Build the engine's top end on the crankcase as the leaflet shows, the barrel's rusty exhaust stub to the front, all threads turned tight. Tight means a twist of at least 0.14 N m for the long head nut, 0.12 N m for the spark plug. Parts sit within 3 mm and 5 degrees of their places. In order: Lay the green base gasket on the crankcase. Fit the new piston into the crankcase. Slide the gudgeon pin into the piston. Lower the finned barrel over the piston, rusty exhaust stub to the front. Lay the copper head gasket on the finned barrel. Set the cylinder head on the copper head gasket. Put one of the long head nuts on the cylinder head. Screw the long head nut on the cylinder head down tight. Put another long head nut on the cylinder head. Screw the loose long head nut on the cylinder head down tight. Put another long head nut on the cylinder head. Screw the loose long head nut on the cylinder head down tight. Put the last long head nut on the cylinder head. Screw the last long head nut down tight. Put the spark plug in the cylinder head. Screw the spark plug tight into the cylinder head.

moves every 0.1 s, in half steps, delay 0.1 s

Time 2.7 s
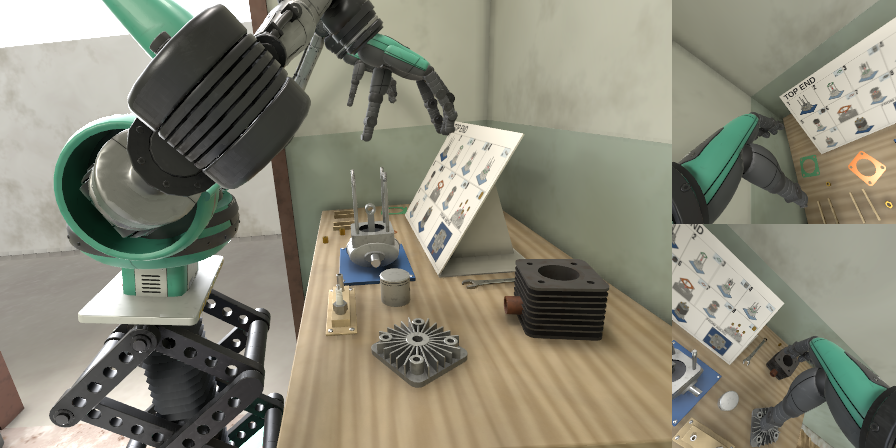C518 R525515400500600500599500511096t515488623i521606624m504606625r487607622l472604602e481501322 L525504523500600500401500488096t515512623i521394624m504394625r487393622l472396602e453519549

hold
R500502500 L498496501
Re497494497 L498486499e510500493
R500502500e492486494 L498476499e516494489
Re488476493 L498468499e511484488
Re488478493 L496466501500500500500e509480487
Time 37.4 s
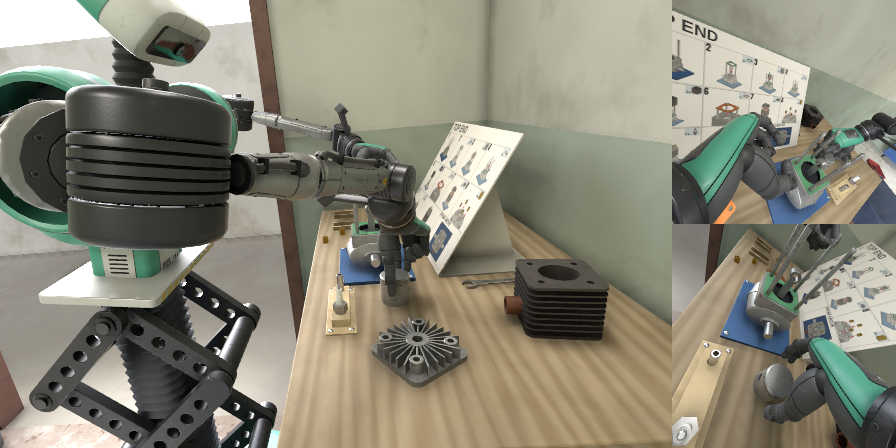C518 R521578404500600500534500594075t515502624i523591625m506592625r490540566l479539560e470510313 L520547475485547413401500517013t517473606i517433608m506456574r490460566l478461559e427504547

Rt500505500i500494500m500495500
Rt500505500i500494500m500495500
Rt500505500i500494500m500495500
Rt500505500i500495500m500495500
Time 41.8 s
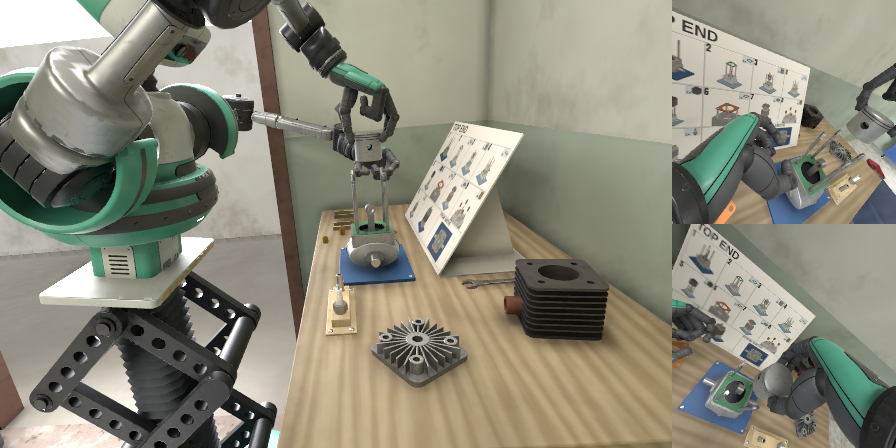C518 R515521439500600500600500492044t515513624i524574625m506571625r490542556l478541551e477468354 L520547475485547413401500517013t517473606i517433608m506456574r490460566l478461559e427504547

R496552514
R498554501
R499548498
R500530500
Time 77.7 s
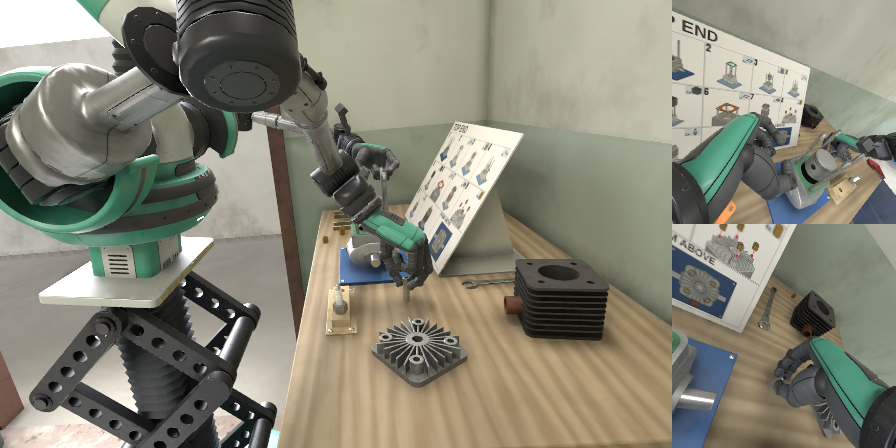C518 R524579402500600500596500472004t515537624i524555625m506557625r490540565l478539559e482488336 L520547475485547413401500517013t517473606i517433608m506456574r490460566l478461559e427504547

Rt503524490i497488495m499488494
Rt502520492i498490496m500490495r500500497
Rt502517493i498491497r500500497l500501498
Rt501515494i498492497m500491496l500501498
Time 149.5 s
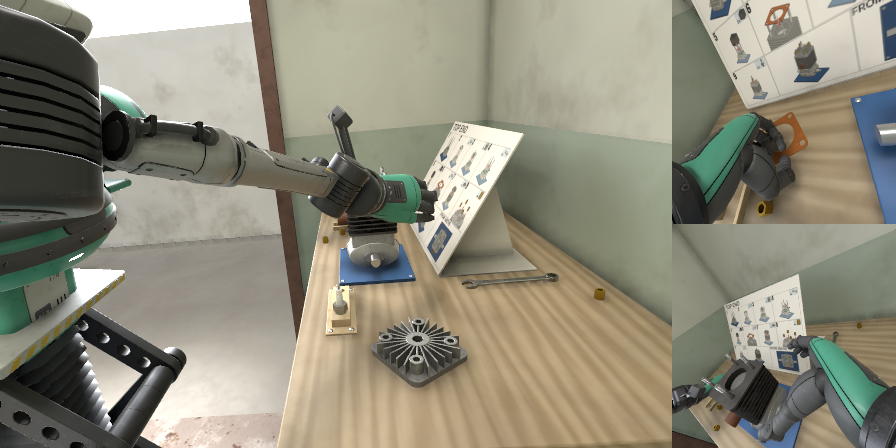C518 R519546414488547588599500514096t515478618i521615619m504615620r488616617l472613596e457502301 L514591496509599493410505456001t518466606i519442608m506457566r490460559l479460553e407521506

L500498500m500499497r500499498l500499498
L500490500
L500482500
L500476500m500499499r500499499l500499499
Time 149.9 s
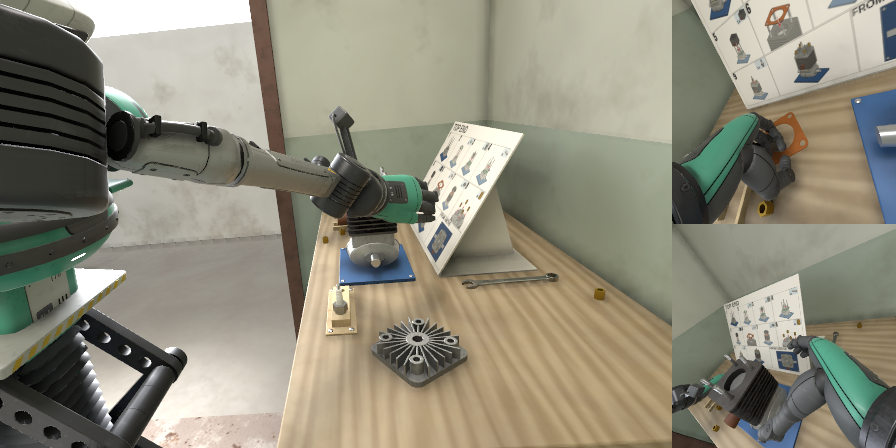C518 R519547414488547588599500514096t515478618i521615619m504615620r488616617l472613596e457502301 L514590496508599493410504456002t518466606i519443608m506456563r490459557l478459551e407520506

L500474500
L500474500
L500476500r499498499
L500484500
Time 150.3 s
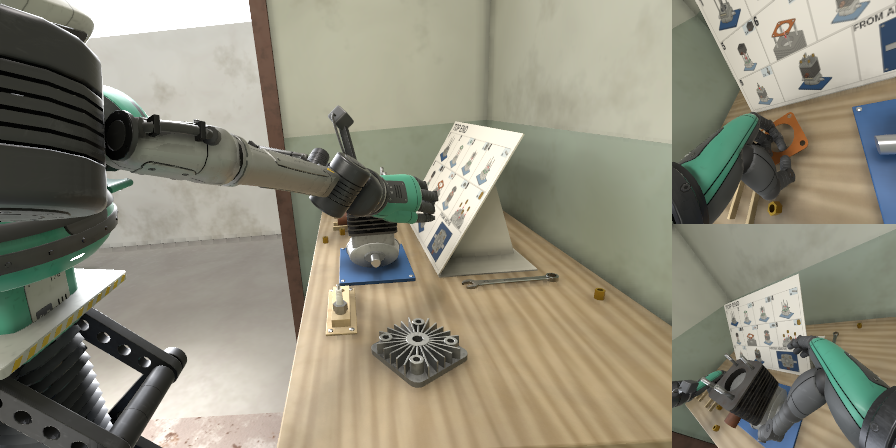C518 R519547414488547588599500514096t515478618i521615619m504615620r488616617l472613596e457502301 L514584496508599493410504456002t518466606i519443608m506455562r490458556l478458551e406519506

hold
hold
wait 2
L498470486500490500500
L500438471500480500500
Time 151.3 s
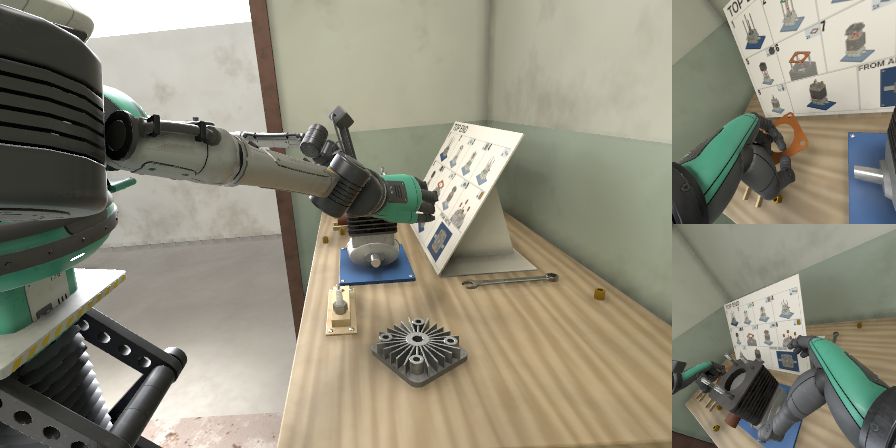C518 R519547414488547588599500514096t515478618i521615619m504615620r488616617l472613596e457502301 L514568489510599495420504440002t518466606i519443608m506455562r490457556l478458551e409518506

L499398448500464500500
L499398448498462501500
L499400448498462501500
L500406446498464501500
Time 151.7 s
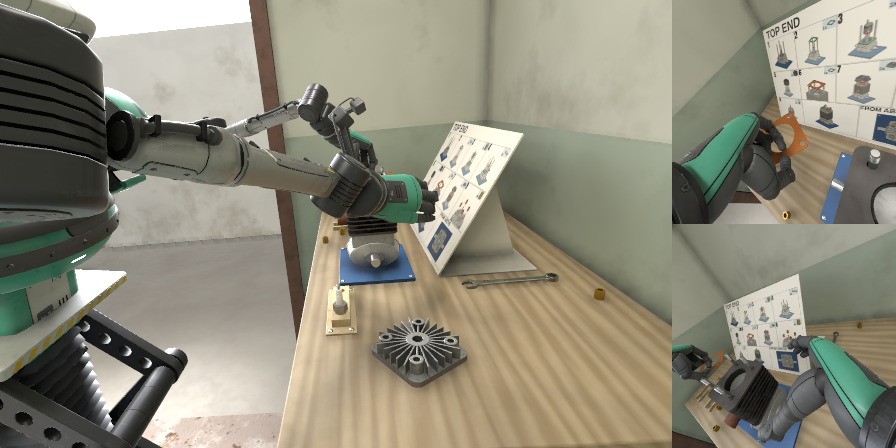C518 R519547414488547588599500514096t515478618i521615619m504615620r488616617l472613596e457502301 L514544477512599497442504418002t518466606i519443608m506455562r490457556l478458551e424518500

L500428446500468500500e571484458
L501450448501472502500e556456464
L500464446501474502500e538422474
L499478434500472500500e538400466
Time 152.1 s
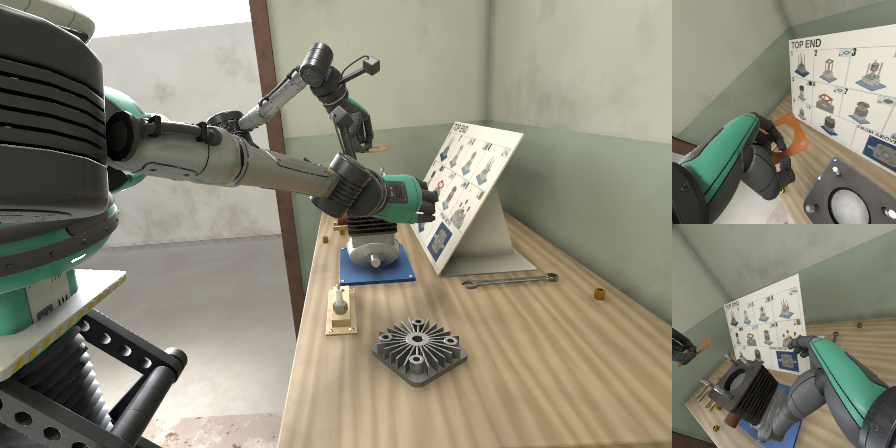C518 R519547414488547588599500514096t515478618i521615619m504615620r488616617l472613596e457502301 L514531467512599499460504409002t518466606i519443608m506455562r490457556l478458551e434514494

L499494419500468500500e540396453
Re500500500 L500512408498464501500e545410434
L499526404500464500500e547432426
L498534417500470500500e542460431
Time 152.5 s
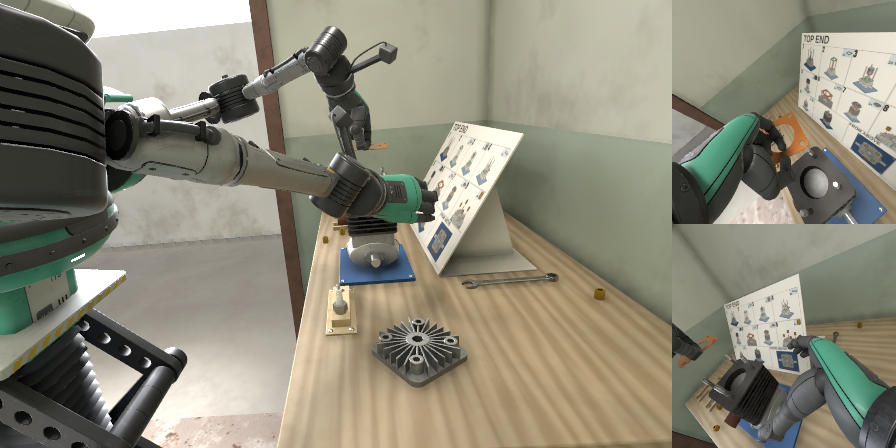C518 R519547414488547588599500514096t515478618i521615619m504615620r488616617l472613596e457502301 L514531449512599502485503401002t518466606i519443608m506455562r490457556l478458551e445491480

L500532437500478500500e535484444
L500522465498488501500e521496466
hold
hold
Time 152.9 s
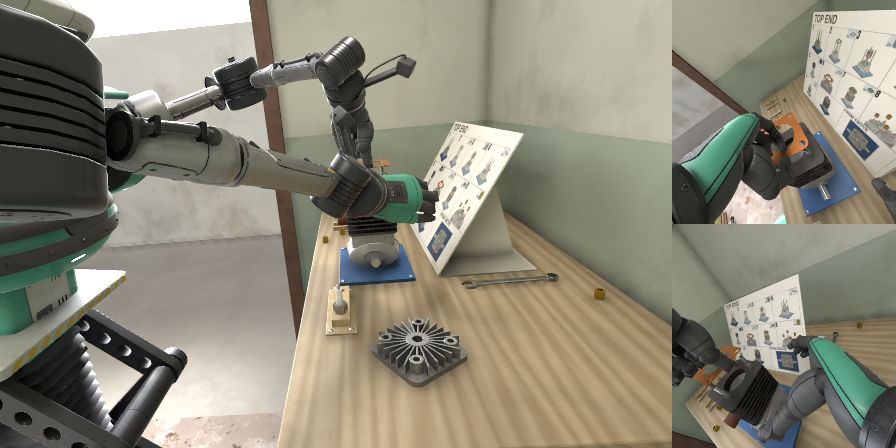C518 R519547414488547588599500514096t515478618i521615619m504615620r488616617l472613596e457502301 L514536438512599504499504400002t518466606i519443608m506455562r490457556l478458551e450489472

hold
L499498498500500500500
hold
hold
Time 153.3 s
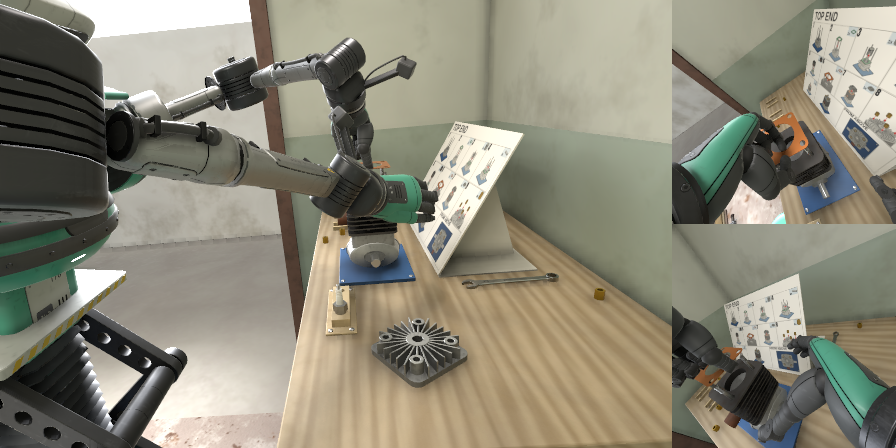C518 R519547414488547588599500514096t515478618i521615619m504615620r488616617l472613596e457502301 L514536438512599503499503400002t518466606i519443608m506455562r490457556l478458551e450489472

hold
L496506501499500498500
L494510502497502497500e491494511
L496510501e490490509
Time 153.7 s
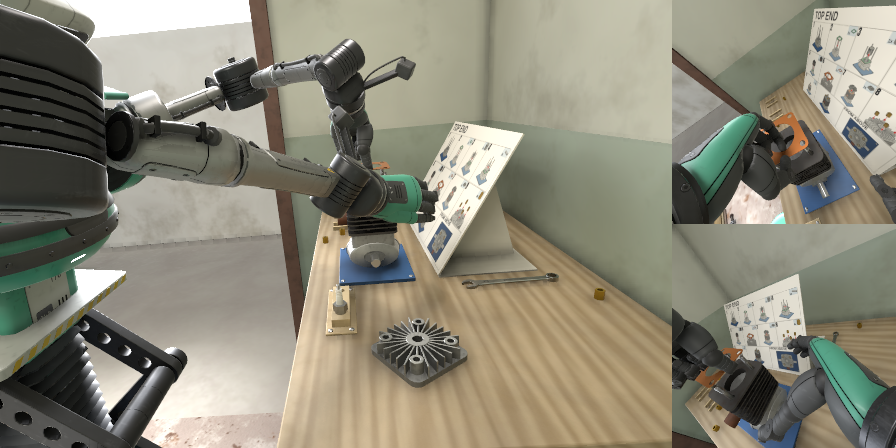C518 R519547414488547588599500514096t515478618i521615619m504615620r488616617l472613596e457502301 L513538437513599502498503400002t518466606i519443608m506455562r490457556l478458551e450489473

L498508501499500498500e494488502
L498510499e500490494
L500508500e500490494
L500510500e498492499
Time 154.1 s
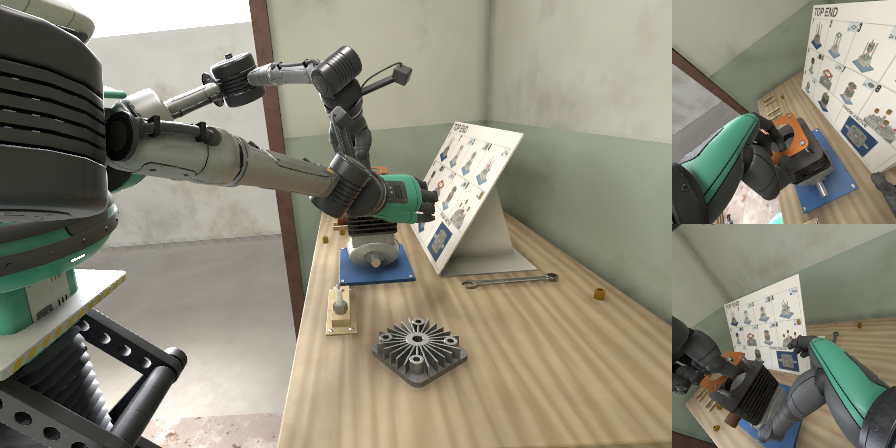C518 R519547414488547588599500514096t515478618i521615619m504615620r488616617l472613596e457502301 L513540438514599502498502400002t518466606i519443608m506455562r490457556l478458551e449486472

L498510501e501494496
L498508501e499496498
hold
hold
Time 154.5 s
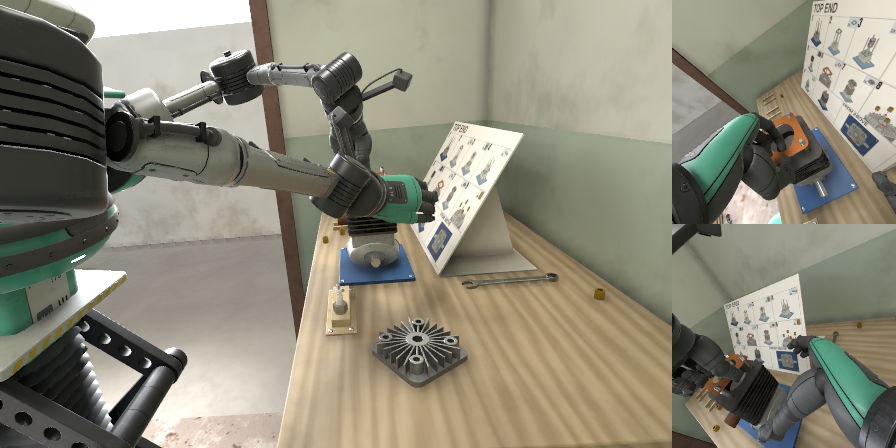C518 R519547414488547588599500514096t515478618i521615619m504615620r488616617l472613596e457502301 L513541438514599502498502400002t518466606i519443608m506455562r490457556l478458551e449486472

hold
hold
L498510501e501494496
L498522501e500490494
L500518500e500490494
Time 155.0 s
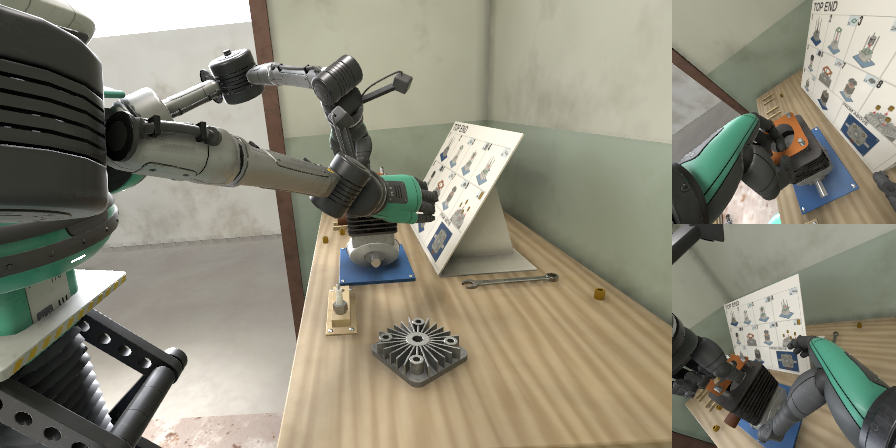C518 R519547414488547588599500514096t515478618i521615619m504615620r488616617l472613596e457502301 L513543438514599502499502400002t518466606i519443608m506455562r490457556l478458551e449485472

L500506500
hold
hold
hold
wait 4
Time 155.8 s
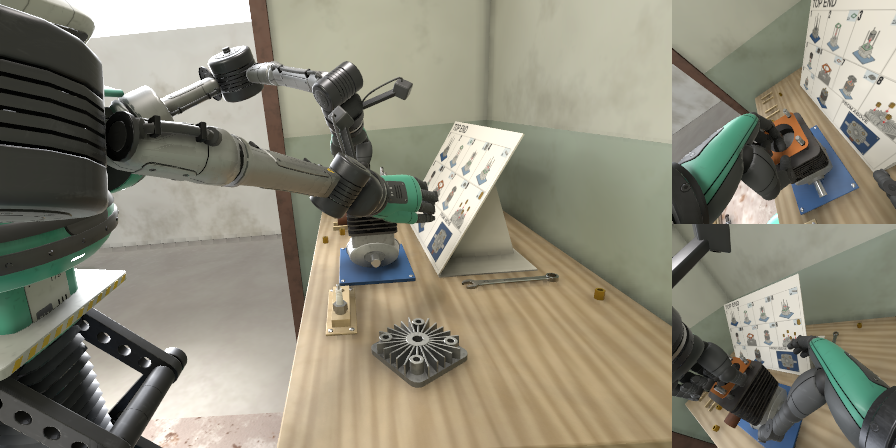C518 R519547414488547588599500514096t515478618i521615619m504615620r488616617l472613596e457502301 L513544438514599502498502400002t518466606i519443608m506455562r490457556l478458551e449484471

Lt500496498i500504498
Lt500501500i500501500
Li500499500
Lt500502500i500498499
Lt500506501i499492499m500501504r500501502l500501501
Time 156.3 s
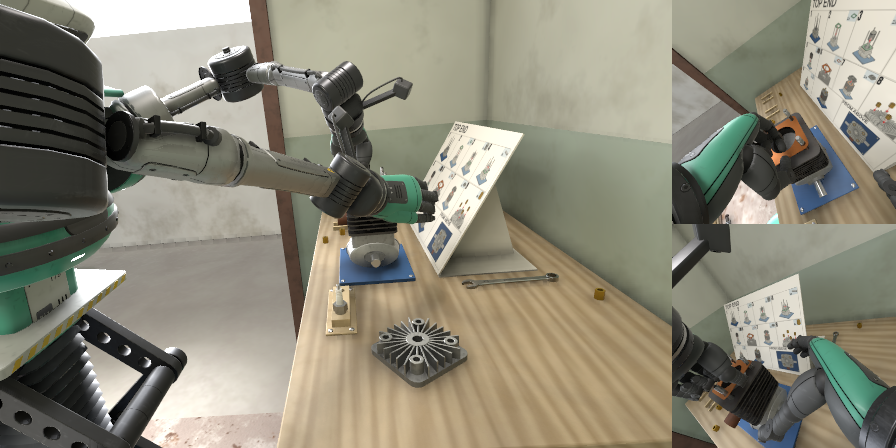C518 R519547414488547588599500514096t515478618i521615619m504615620r488616617l472613596e457502301 L513544438514599502498502400003t518467606i519443609m506455562r490457556l478458551e449484471

L500498500t500507501i499491499m500501506r500502506l501502505
Lt500504500m500500506r500501504l501501504
Lm500500506r500503504l500500504
Lm500500505r500502504l500501504
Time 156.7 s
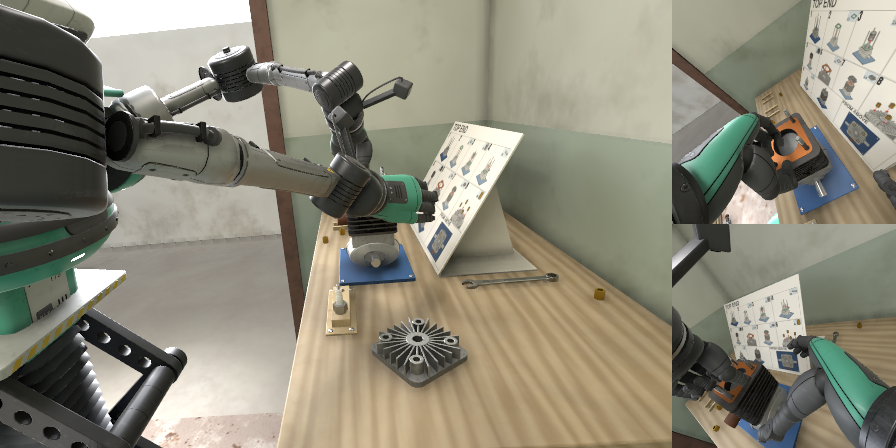C518 R519547414488547588599500514096t515478618i521615619m504615620r488616617l472613596e457502301 L513544438514599502498502400013t518473607i518434607m506456568r490459560l478460554e449484471

Lm500501504l501501504
hold
Lr500500503
Lm500500501r500499503l500500501
L498494501r500499503
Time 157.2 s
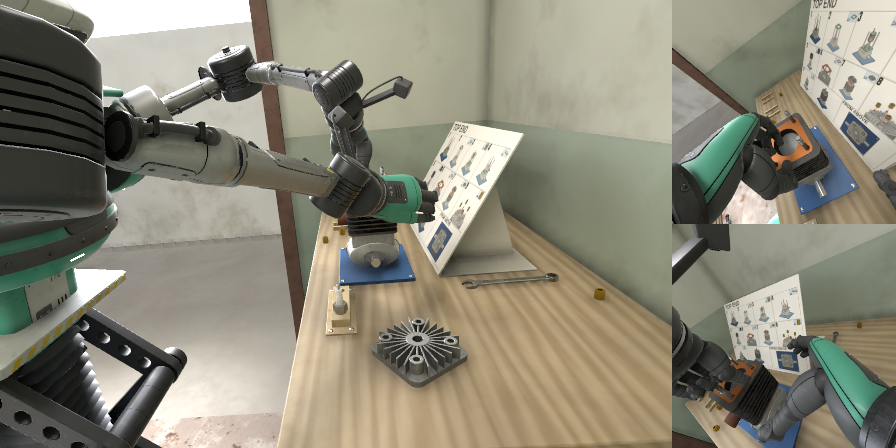C518 R519547414488547588599500514096t515478618i521615619m504615620r488616617l472613596e457502301 L513544438514599502498502400013t518473606i518433607m506457573r490461564l479461559e449484471

L498480501r500499503
L500464500
L500452500r500500499e488468493
L498448501r500500499e486462489
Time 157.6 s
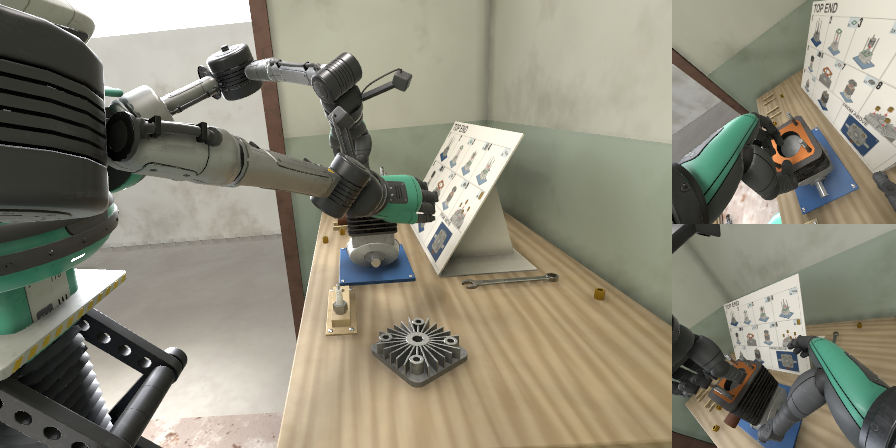C518 R519547414488547588599500514096t515478618i521615619m504615620r488616617l472613596e457502301 L513540438514599502498502400013t518473606i518433607m506456574r490460567l478461560e448483471

L500446500e489470491
L500460500e494482493
L500480500
hold
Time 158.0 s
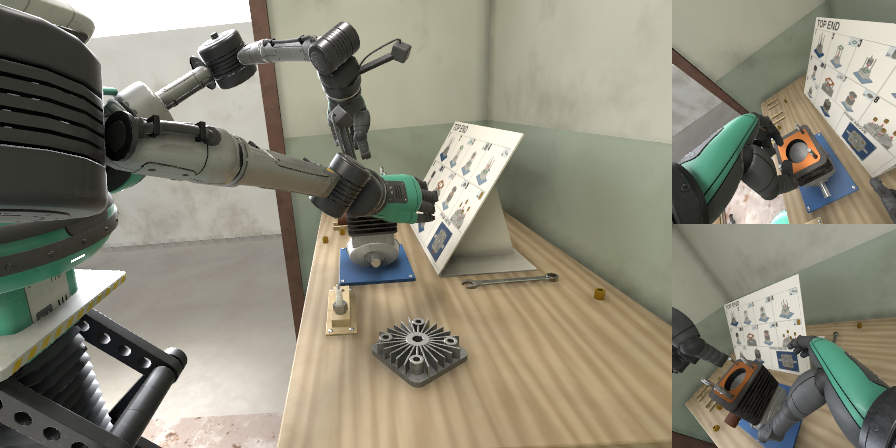C518 R519547414488547588599500514096t515478618i521615619m504615620r488616617l472613596e457502301 L513530438514599502498502400013t518473606i518433607m506456574r490460566l478461560e445476470

hold
hold
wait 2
Re498510494
Re500524492
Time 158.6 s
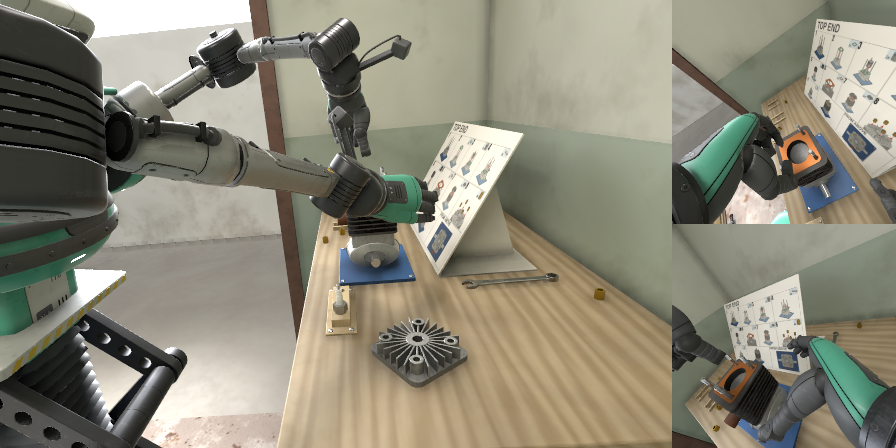C518 R519547414488547588599500514096t515478618i521615619m504615620r488616617l472613596e457503301 L513529438514599502498502400013t518473606i518433607m506456574r490460566l478461560e445476470

Re499532490
Re499538490
Re497544489
Re495556491
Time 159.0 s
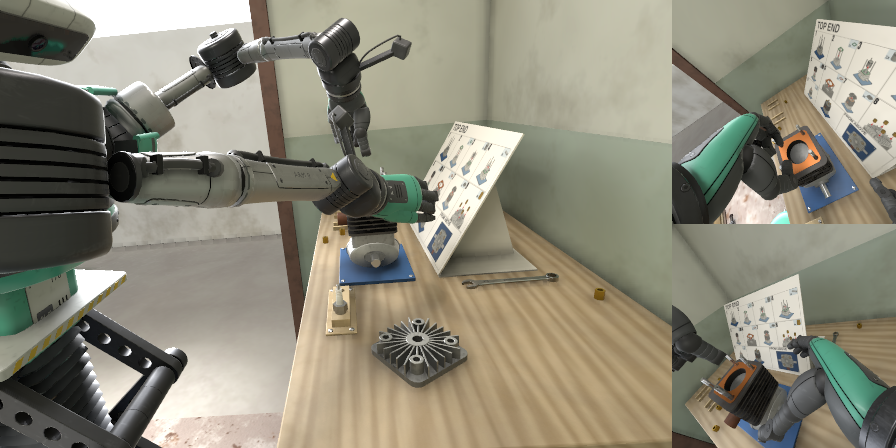C518 R519547414487547587599500514096t515478618i521615619m504615620r488616617l472613596e457510298 L513530438514599502498502400013t518473606i518433607m506456574r490460566l478461560e445476470

Re491564492
Re491570497
R501500498e488574502
Re485576506
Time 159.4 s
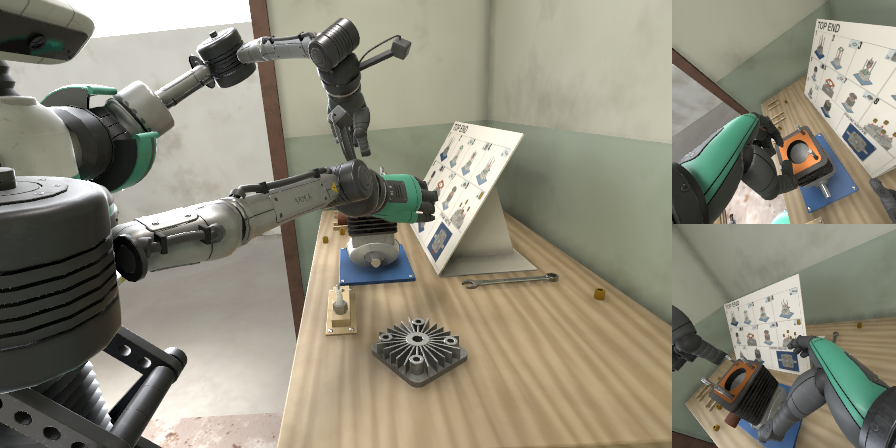C518 R519547414487547587599500514096t515478618i521615619m504615620r488616617l472613596e456520298 L513530438514599502498502400013t518473606i518433607m506456574r490460566l478461560e445476470

Re483576513
Re481576520
R500500500500502500500e478574525
Re476572532
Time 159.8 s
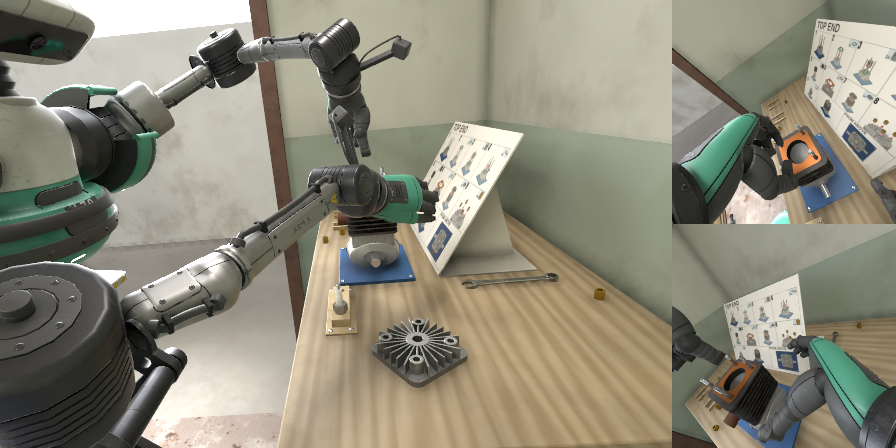C518 R519547414487547587599500515096t515478618i521615619m504615620r488616617l472613596e452536300 L513529438514599502498502400013t518473606i518433607m506456574r490460566l478461560e445476470

Re474572539
R500500492498498499500t500501500i500499501m500499501r500499500l500499501e477556534 L499500504498504499500
R501498468486494494500e489518503 L501500518492514494500
R503494447476492490500e502482472 L503498530486526489500
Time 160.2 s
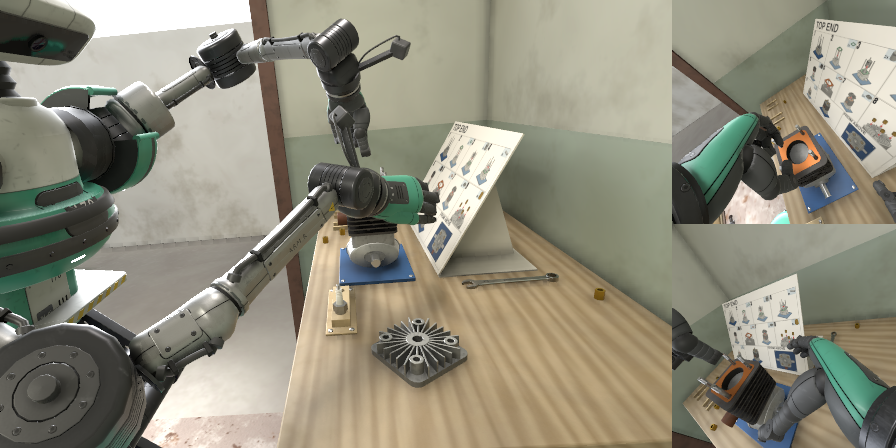C518 R519547413487549586599500515096t516479618i521615619m504615621r488615617l472613596e447550307 L513530438515599500496501400013t518473606i518433607m506456574r490460566l478461560e445476470

R503492434469490488500 L502498535484530488500
R503496432467488489500 L502498535483530486500
R503496432467486489500 L502500535483530486500
R503500434467488489500 L504500534483532486500
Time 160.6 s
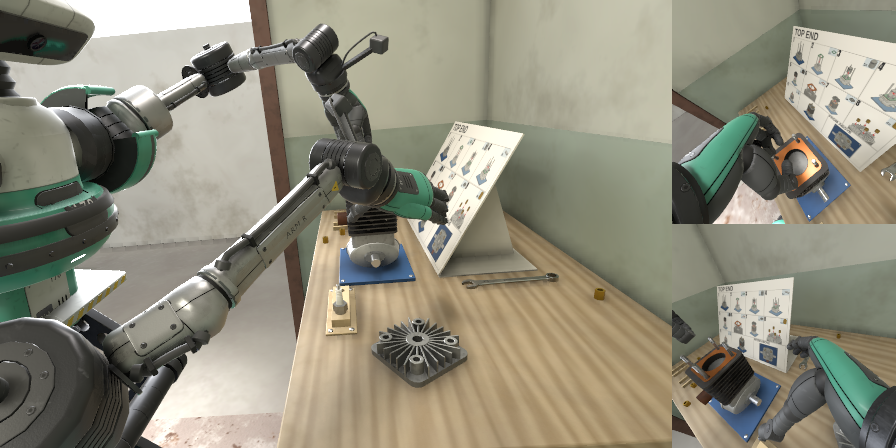C518 R520547397486570570597496524096t516480618i521614620m504614621r488615617l472612597e448543298 L514530446523596483472490405013t518473606i518433607m506456574r490460566l478461560e433481487

R502504437467488487500 L504500534483532486500
R501510441467488487500 L504502534483530486500
R501518448467488489500 L504504534484530488500
R500526452467488489500 L504506534484532488500
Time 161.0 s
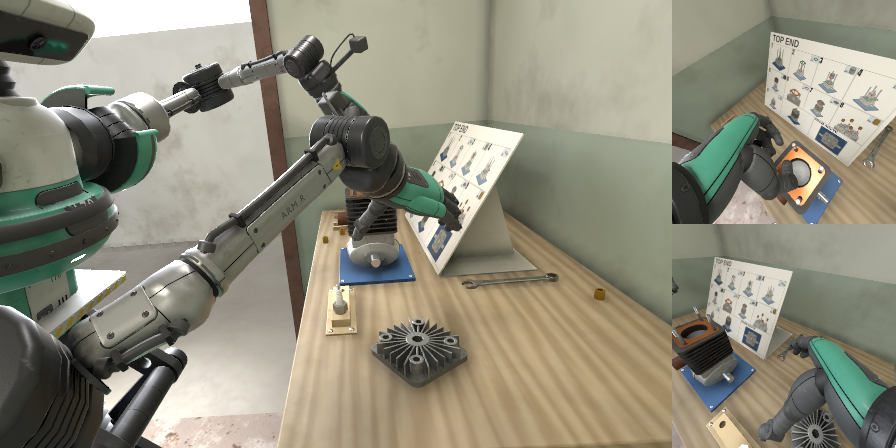C518 R520550384487585550594494534096t516480618i521614620m504614621r488615617l472612597e448538292 L515530452526591466450483415013t518473606i518433607m506456574r490460566l478461560e422490498

R501534454467488489500 L503506532484532488500
R500540458467488489500 L503508530483530486500
R499548463467488489500 L505508530483530486500
R500552466467486489500 L505510530483530486500
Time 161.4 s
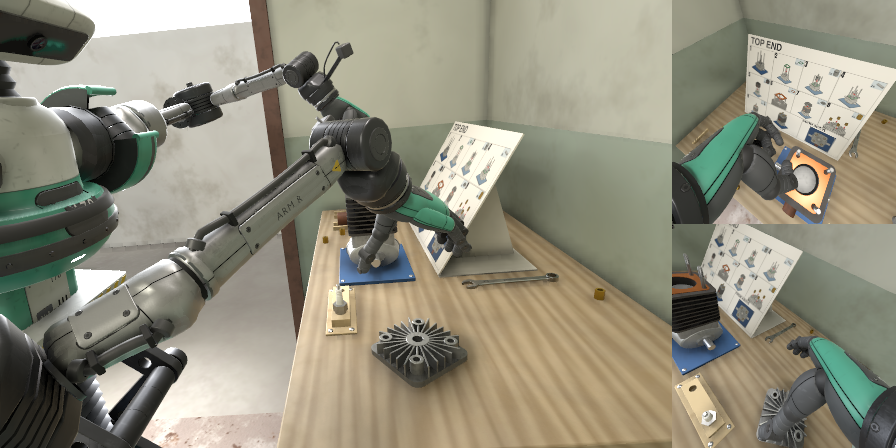C518 R520557375491595531591495542096t516480618i521614620m504614621r488615617l472612597e447537290 L516531457525584452432479429013t518473606i518433607m506456574r490460566l478461560e414497503

R502558470467488487500 L505512530484530488500
R500560471469488488500 L505514530484532488500
R499554475472490490500 L506514527483532486500
R500542479479492492500 L506516525483530486500
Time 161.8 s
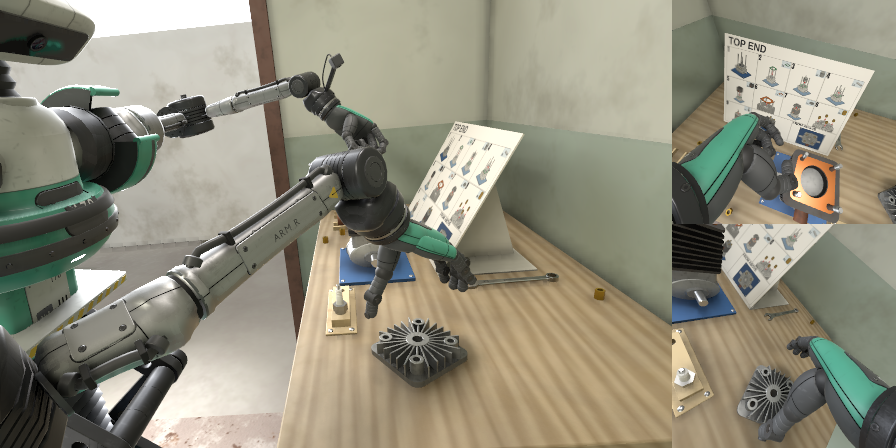C518 R521571367498600505586499552096t516480618i521614620m504614621r488615617l472612597e446537288 L517534464518574436415479452013t518473606i518433607m506456574r490460566l478461560e406505507

R499522490488496495500e499496496 L506518525483530486500
L506518525483532486500
L505520524484532488500
L504522522484532488500
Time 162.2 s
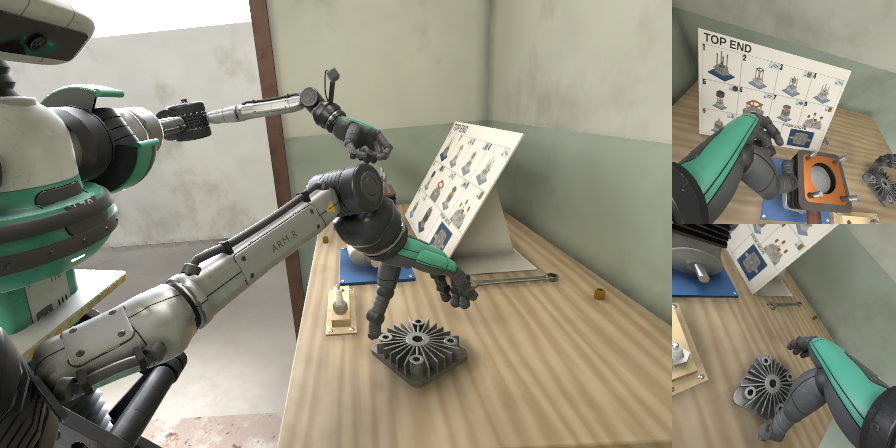C518 R521574365500600500585500553096t516480618i521614620m504614621r488615617l472612597e446537288 L518538469509565424405483474013t518473606i518433607m506456574r490460566l478461560e406506507

L506522521483532486500
L506522521483532486500
L506524519481532487500
L507524517481532487500
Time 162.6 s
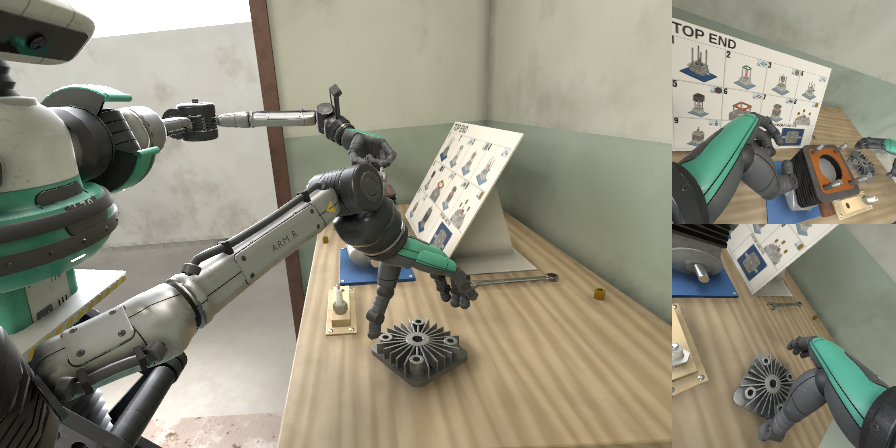C518 R521574365500600500585500553096t516480618i521614620m504614621r488615617l472612597e446537288 L519543473496555416400490498013t518473606i518433607m506456574r490460566l478461560e414507505

L509522516483530484500e562530477
L506522515485526486500e553546476
L501518510489516493500e532536482
hold
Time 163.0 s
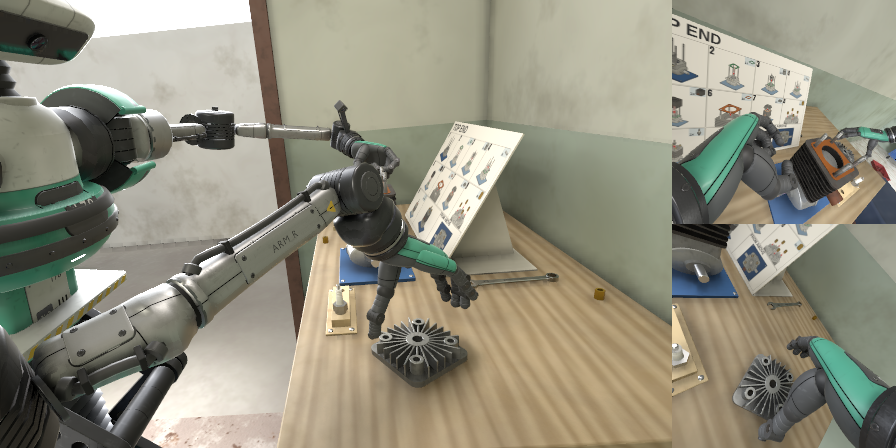C518 R521574365500600500585500553096t516480618i521614620m504614621r488615617l472612597e446537288 L520547476485547413401500517013t518473606i518433607m506456574r490460566l478461560e424514500

L498498501500500500500
L498498499
hold
hold
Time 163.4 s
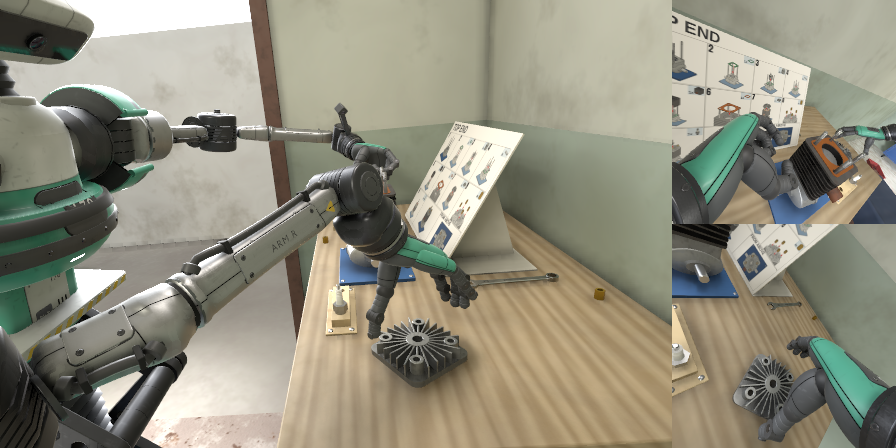C518 R521573365500600500585500553096t516480618i521614620m504614621r488615617l472612597e446536288 L519547476485547413401500517013t518473606i518433607m506456574r490460566l478461560e424514500

R501522502i500498501m500498501
R501542504t500502501i500499500m500499500r500497502l500496503
R499546504t500508503i500495502m500497501
R501538502t500501500i500498501m500498501r500499501
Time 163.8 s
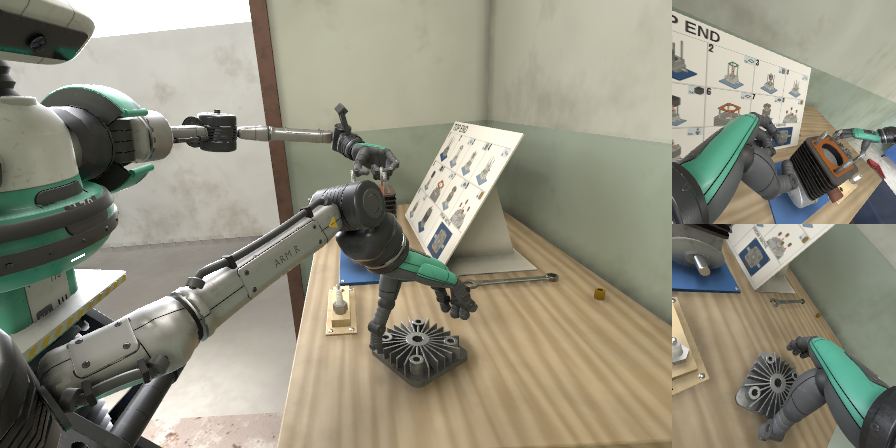C518 R521580366500600500585500553096t515482619i521612620m504613622r488613618l472609599e445539289 L520547476485547413401500517013t518473606i518433607m506456574r490460566l478461560e424514500

R500534500t500503501i500499500m500499500r500499501
R499530498t500515504i500494502m500496501
R499518498t500500501i500501500m500501500
Rt500507502i500496502m500497501
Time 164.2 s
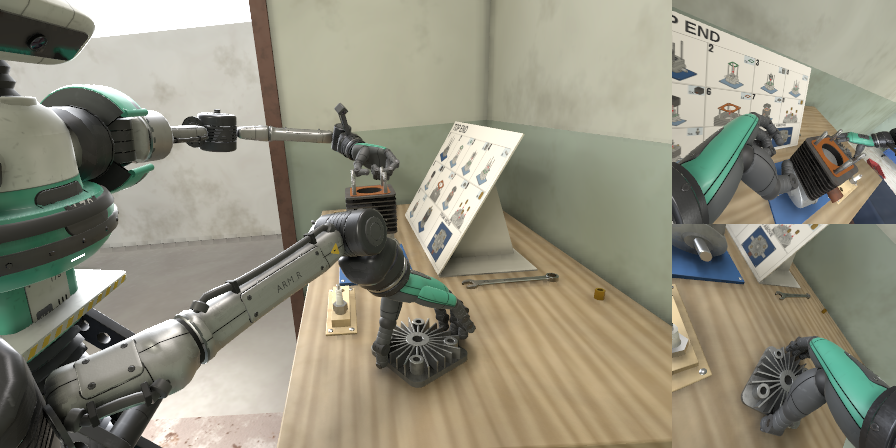C518 R521586366500600500585500553096t515490622i521608622m504610623r488612619l472608600e444541289 L520547476485547413401500517013t518473606i518433607m506456574r490460566l478461560e424514500

Rt500517502i500491502m500494501r500495502l500496502
Rt500495499i500501500m500500501r500499500l500500499
Rt500490497i500505499m500503500r500501500l500502499
Rt500490498i500507498m500502501r500498501l500499501
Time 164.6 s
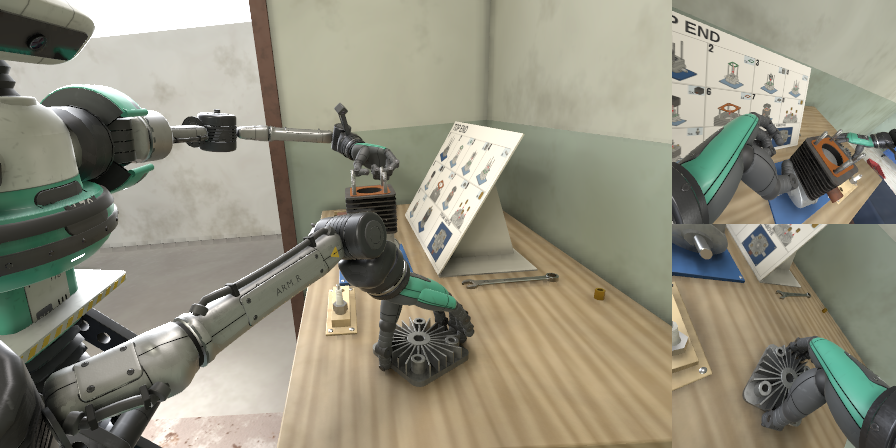C518 R521586366500600500585500553096t515490622i521609622m504608623r488609620l472607600e444541289 L520547476485547413401500517013t518473606i518433607m506456574r490460566l478461560e424514500

Rt500497499i500503498m500496502r500495502l500495503
Rl500495503
R498500501m500494502r500496501
Rm500494501r500495500
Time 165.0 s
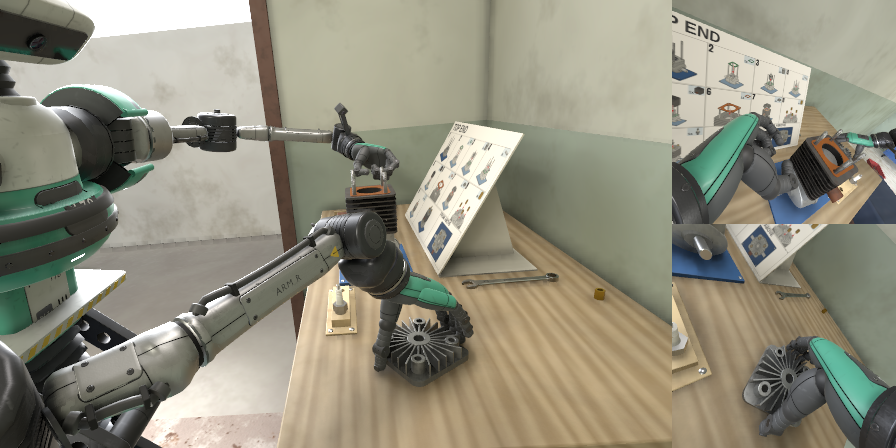C518 R521586366501600500585499553096t515484621i521613620m503607625r488605622l472603603e444541289 L520547476485547413401500517013t518473606i518433607m506456574r490460566l478461560e424514500

Ri500501500r500495500
Rm500495501r500501500
Rr500502500
Rm500494501l500504498
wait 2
Rm501495500
